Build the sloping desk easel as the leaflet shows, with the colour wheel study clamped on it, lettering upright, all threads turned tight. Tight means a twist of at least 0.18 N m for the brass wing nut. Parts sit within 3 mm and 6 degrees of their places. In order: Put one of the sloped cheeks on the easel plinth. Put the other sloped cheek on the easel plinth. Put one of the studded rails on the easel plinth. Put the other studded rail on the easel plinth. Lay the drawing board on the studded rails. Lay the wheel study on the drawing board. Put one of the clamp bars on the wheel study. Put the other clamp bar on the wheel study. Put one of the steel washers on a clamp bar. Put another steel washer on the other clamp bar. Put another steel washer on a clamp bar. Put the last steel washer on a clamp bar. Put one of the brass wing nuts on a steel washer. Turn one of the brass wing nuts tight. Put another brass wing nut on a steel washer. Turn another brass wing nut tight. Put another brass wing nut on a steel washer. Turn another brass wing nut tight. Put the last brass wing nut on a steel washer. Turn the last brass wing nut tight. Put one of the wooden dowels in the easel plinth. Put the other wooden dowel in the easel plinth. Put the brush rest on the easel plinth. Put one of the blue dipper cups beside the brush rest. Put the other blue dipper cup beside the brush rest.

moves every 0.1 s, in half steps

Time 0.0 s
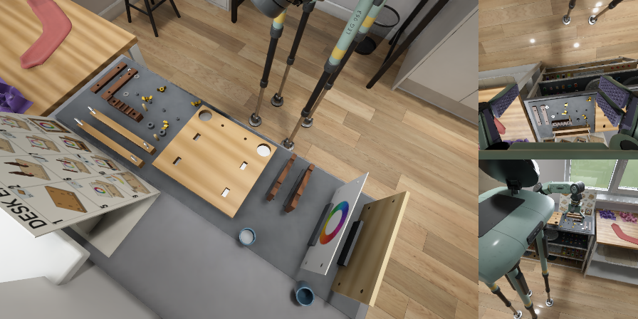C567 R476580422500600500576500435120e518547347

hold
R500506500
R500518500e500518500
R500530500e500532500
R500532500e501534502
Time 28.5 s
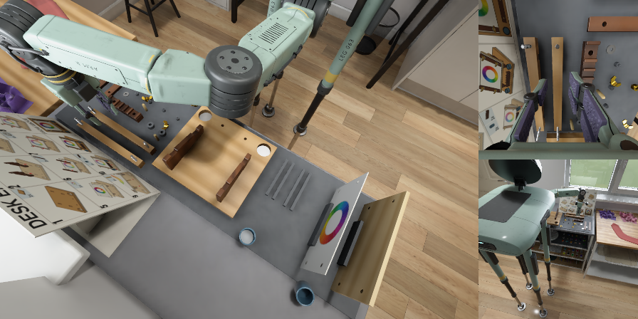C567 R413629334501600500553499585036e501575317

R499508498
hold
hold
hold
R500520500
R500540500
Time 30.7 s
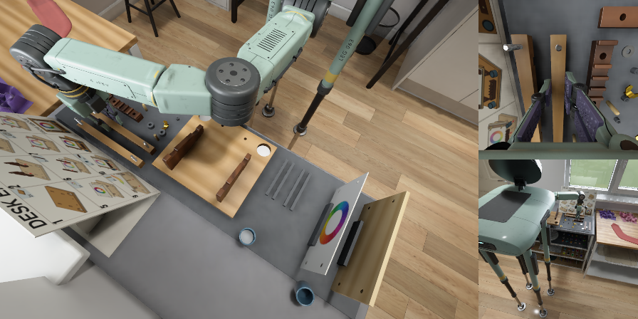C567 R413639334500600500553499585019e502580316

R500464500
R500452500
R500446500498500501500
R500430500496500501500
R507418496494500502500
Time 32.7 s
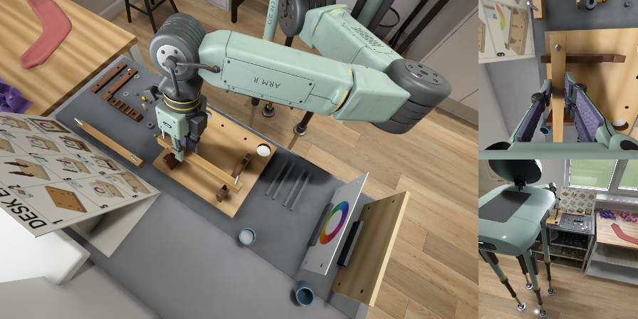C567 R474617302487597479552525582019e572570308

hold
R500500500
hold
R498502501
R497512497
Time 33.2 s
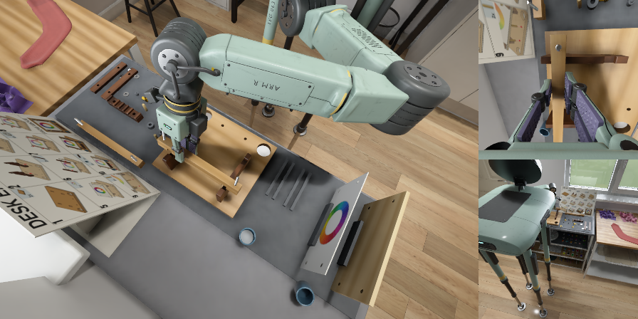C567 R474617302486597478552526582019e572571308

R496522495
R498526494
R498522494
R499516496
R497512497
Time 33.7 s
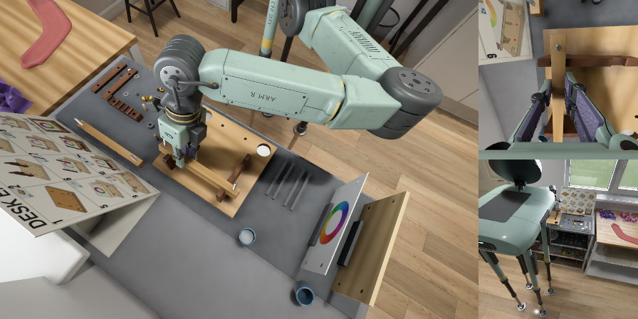C567 R474623301486597479552526582019e572573308

hold
hold
hold
R500502500500500500517
hold
hold
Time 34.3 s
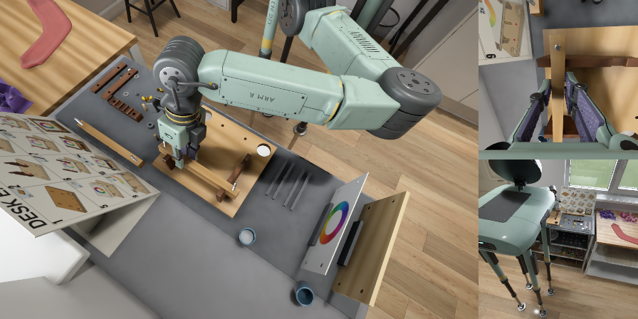C567 R473623301486597478551526582026e571573308

R499502498
hold
R500500500
hold
hold
R503482503500500500494
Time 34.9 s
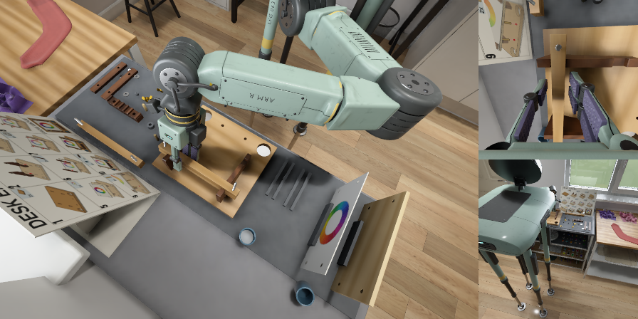C567 R473623301486597479552525582036e572574308

R505460509e499488503
R508442510502500499500
R499436511
R468442517505500496500
R429452526507500496500
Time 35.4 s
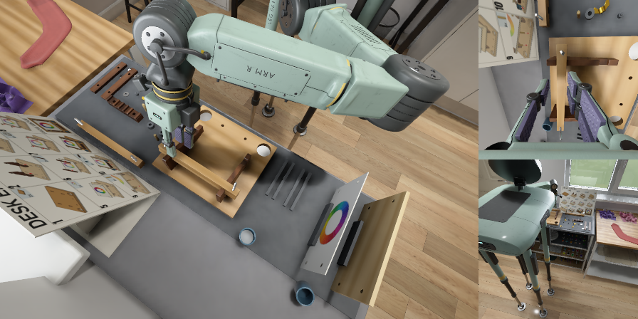C567 R470609304487597481552523582030e568567308

R397476532509500495500
R380492538508500493500
R372500540508500493500
R374500540509500495500
R374502540509500495500
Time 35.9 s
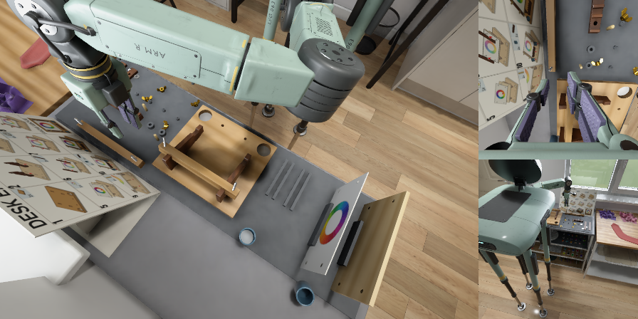C567 R439606314494599490553512584030e534562308

R373502538509500495500
R374502540509500495500
R378508539509500495500
R404540530508500497500
R431574521506500498500
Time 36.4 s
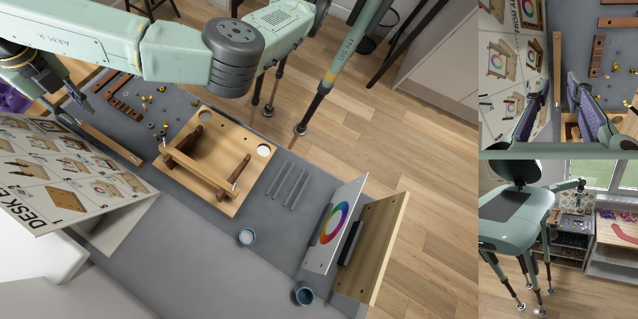C567 R410611323499600498553502585030e500565320

R465590508504500499500
R488582502502500499500
R499564498
R502546499
R500526500
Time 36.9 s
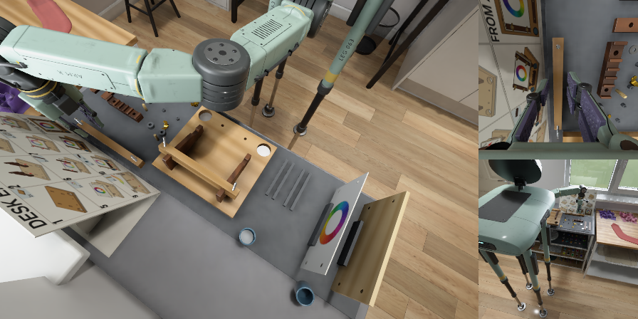C567 R407628324500600500553500585030e496574320

R500510500
hold
hold
R499520498
R502542499
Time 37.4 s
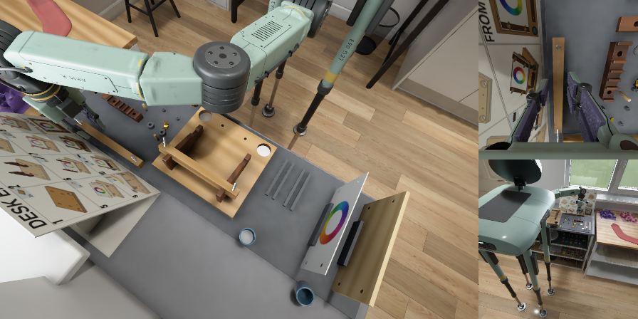C567 R407632324500600500553500585030e497576320

R502550499
R500542500
R500526500
hold
hold
hold
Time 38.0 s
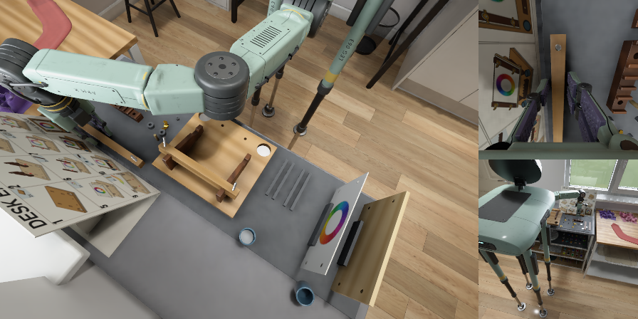C567 R407639324500600500553500585030e497580319

R500498500500500500470
hold
R500500500
hold
hold
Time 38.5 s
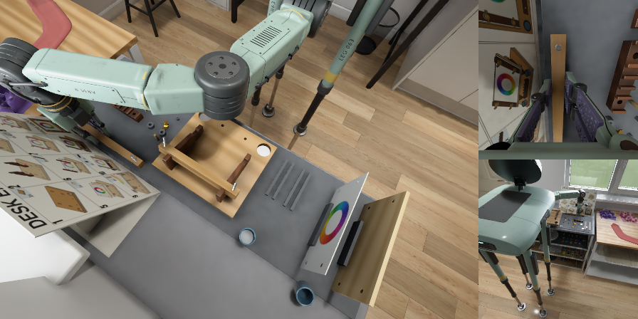C567 R407639324500600500553500585020e497580319

hold
hold
hold
R500498500
R500484500
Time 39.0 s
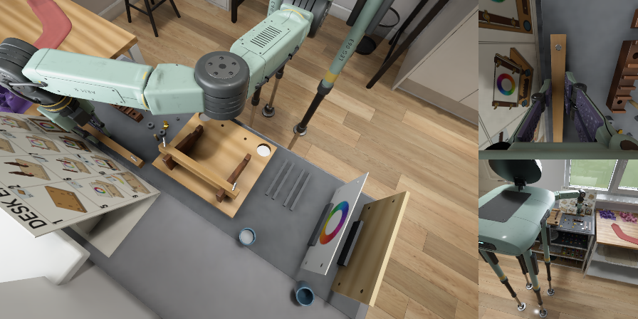C567 R407639324500600500553500585019e497580319

R500464500
R500452500
R504446501
R523434499498500501500
R544422498497500503500
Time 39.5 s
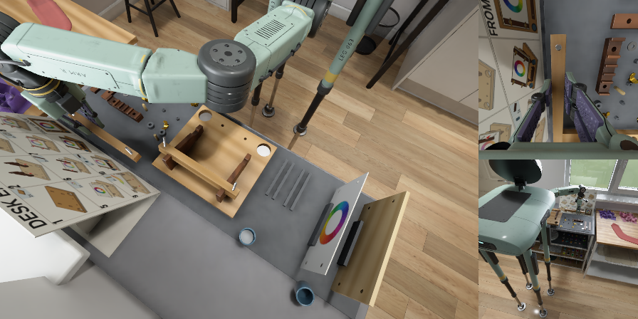C567 R410624324499600499553502585019e499573319

R562412496495500504500e561456475
R575412498495500504500e571456474
R590420498492500503500e586456473
R602432498492500503500e597460474
R613454496492500503500e609472474
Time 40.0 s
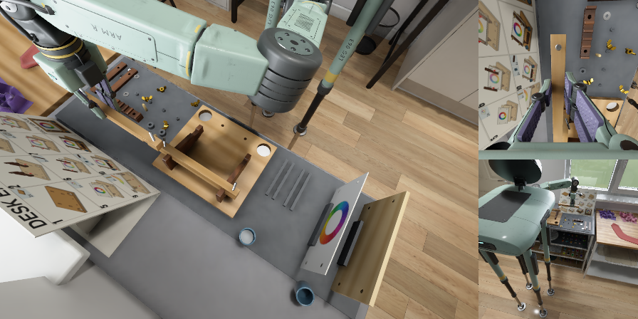C567 R432604323494599492553510584019e520562312

R616474495491500505500e616484476
R619490496491500505500
R621500498493500504500
R623512497492500503500
R619524496492500503500
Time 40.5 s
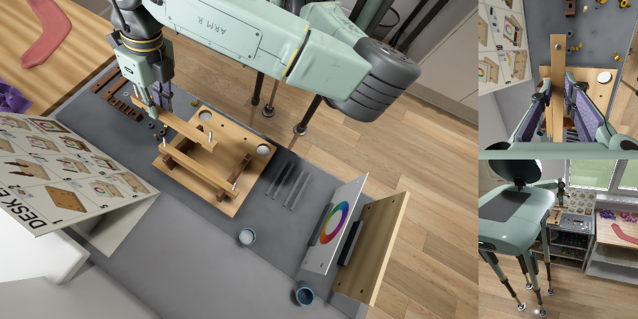C567 R464604322489598483552520583019e552561308

R615540498492500503500
R602554498494500502500
R585562495496500501500
R563562494498500501500
R535554492498500501500
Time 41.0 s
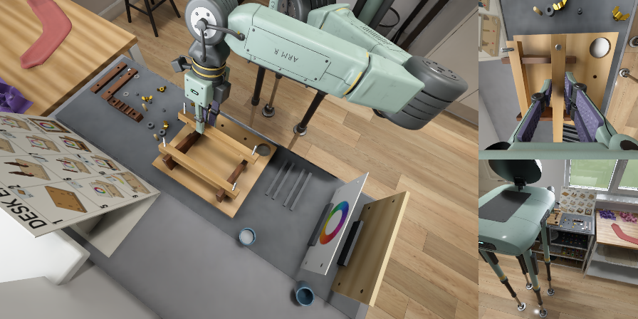C567 R486618321486597479552525582019e580570311

R511542494
R499522496
hold
R500500500
hold
R498502501
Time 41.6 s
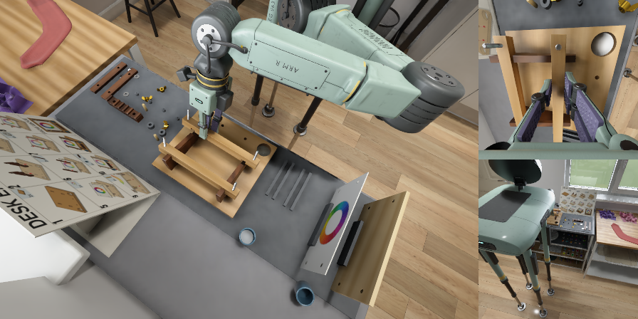C567 R486622321486597478552526582019e582573311

R497510497
R496522495500498500500
R496526495
R497522497
R499516496
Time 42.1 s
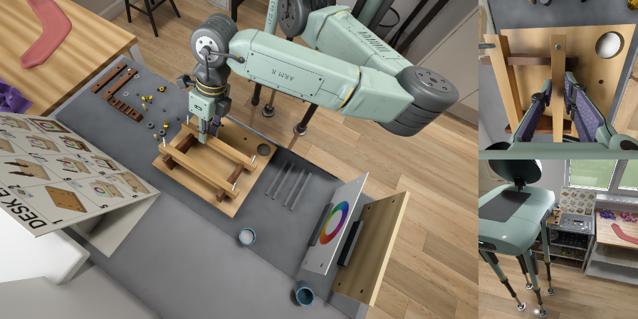C567 R485627320486597478551526582019e581575310

R499512496e501512497
Re501512497
hold
hold
hold
R499504498500500500515
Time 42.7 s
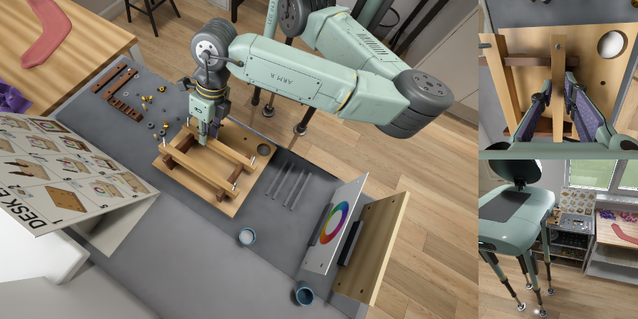C567 R485628319486597478551526582019e581577310

hold
hold
hold
hold
hold
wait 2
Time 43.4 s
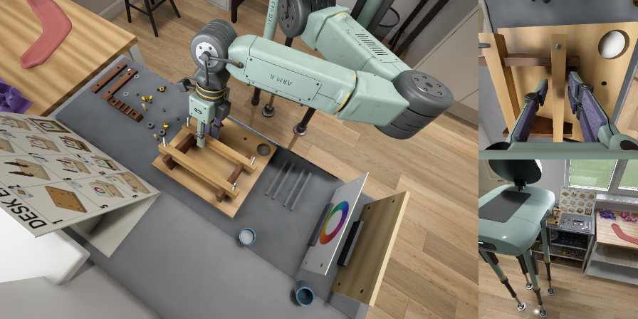C567 R485629319486597478551526582034e581577310

R502482506500500500506
R505460509
R508442510499496503500
R507430508497490505500
R507408502497480509500
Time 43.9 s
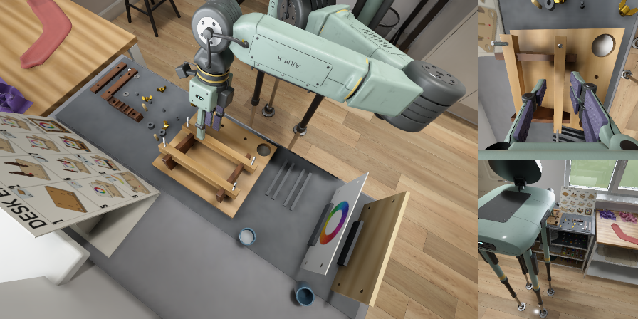C567 R486618321485596477548528583040e582572312

R514392491494472515500
R546412468493468517500
R579442446492462521500
R603472430494458525500
R610488425492456528500e621572573
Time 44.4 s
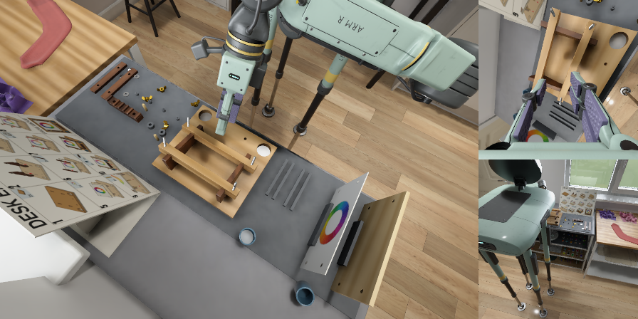C567 R501599311478591466515538591040e600570323

R610496425493456530500
R610498425494454532500
R612498425495454535500
R611498427496454537500
R610496425496456539500
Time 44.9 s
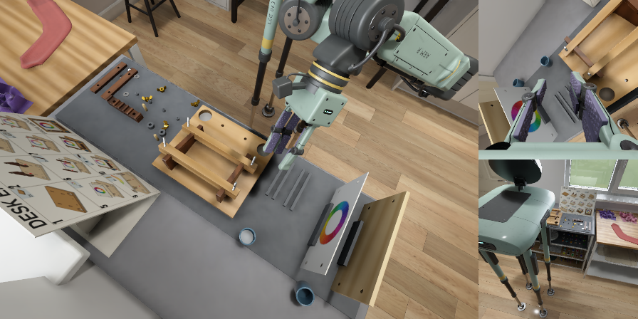C567 R530598292468581451466539586040e624593346

R610496425498458539500
R609496428498462539500
R611498427499464540500
R610496425500466538500
R608496426501470535500
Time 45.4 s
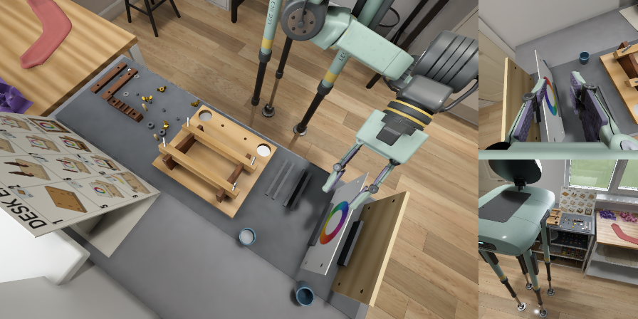C567 R559597273460567438429520567040e629614363

R610496425501474534500
R601500430499478530500
R571508434499484522500
R535518442500490513500
R504524454500494506500
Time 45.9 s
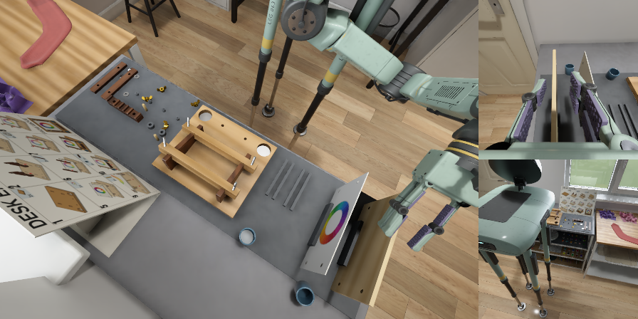C567 R581598256456558431416501554040e627621364

R487522466
R486514484
hold
hold
hold
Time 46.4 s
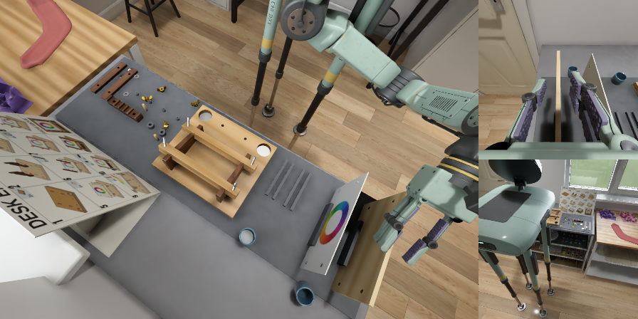C567 R579601251457557431415500553040e626623361

R492508490
R487516479
R482524472
R484524472
R484522476
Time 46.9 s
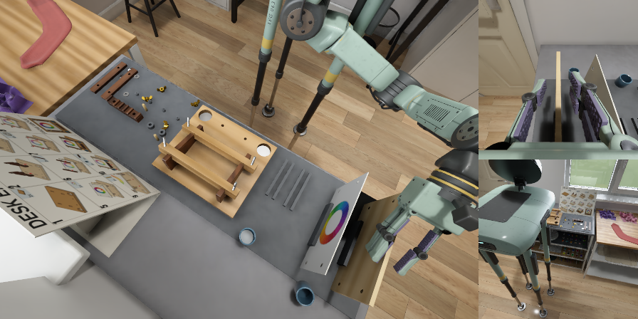C567 R576605246456557431415500553040e624624358

R488516483
R495510491
hold
hold
hold
R500500500500500500460
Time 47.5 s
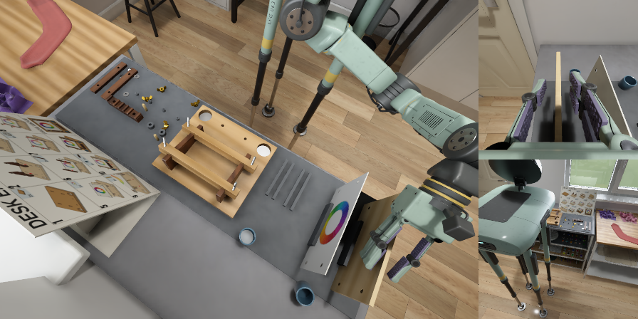C567 R574608244457557431415500553040e623625357

hold
hold
hold
hold
hold
